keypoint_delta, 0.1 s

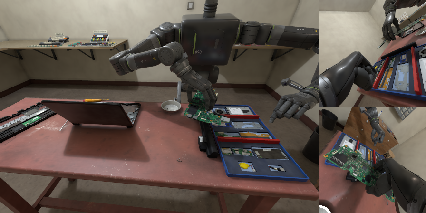R 152 298 475, 7 99 -11, 90 -11 -42, 50, tips 16 16 123, 21 82 125, 4 80 124, -13 84 122, -28 79 109. L 394 323 398, -56 79 -26, 71 62 33, 0, tips 22 -44 80, 18 -45 124, 6 -43 75, -10 -40 67, -22 -38 60. Base. Camera 399, -1 54 84, 100 2 0

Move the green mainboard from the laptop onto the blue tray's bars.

R545514481517499486496501514t500513499i499489499m500498500r500496500l500500500 L500500500t500499500i500498500m500500500r500500500l499500500 B500500500
